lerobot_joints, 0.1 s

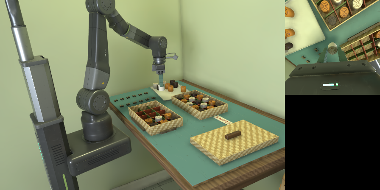R joints -13 23 96 0 60 47, 477 32 137, 0 1 -100, -56 -83 -1, 34. Torso joints 426. Base. Camera -274 -1042 554, 47 81 -34, 84 -53 -10
{"j1.pos": -13.1, "j2.pos": 23.2, "j3.pos": 96.3, "j4.pos": 0.5, "j5.pos": 60.4, "j6.pos": 47.0, "grip.pos": 31, "t1.pos": 426.5, "forward.pos": 0.0, "left.pos": 0.0, "turn_left.pos": 0.0}

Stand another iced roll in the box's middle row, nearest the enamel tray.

{"j1.pos": -7.9, "j2.pos": 19.4, "j3.pos": 101.7, "j4.pos": 0.2, "j5.pos": 59.1, "j6.pos": 42.0, "grip.pos": 30, "t1.pos": 426.5, "forward.pos": 0.0, "left.pos": -0.1, "turn_left.pos": 0.0}
